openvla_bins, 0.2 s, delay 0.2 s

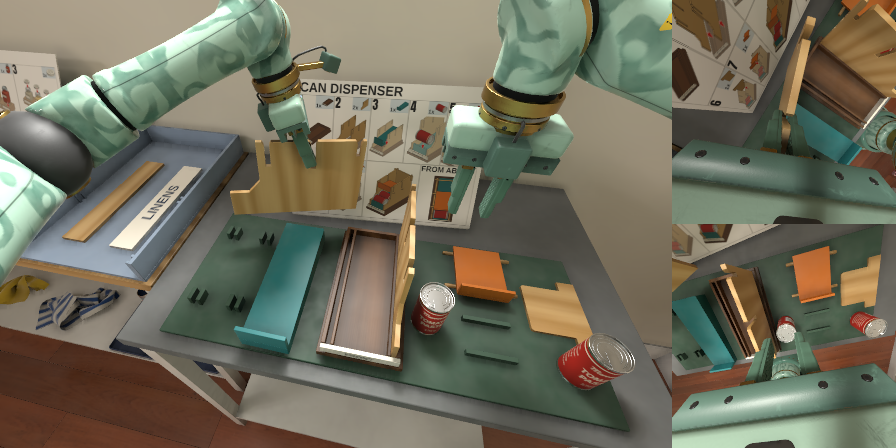R 178 -25 386, 0 68 73, 98 15 -13, 30. L -49 -119 525, 26 65 72, 16 70 -69, 8. Base. Camera 506, 0 -69 -73

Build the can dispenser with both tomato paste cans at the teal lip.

142 126 122 128 128 128 69 142 136 113 130 97 99 0 128 128 128
